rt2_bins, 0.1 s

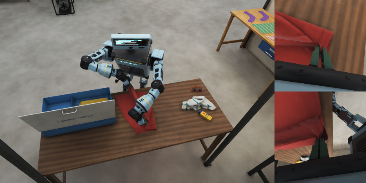R 268 49 145, -25 44 -86, -86 -51 -1, 2. L 600 299 85, -28 46 -84, 86 52 0, 8. Base. Camera 1459 440 1488, -64 -17 -75, -29 96 3

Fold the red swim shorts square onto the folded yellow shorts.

0 128 128 128 128 128 128 252 128 128 128 128 128 128 240 128 128 128
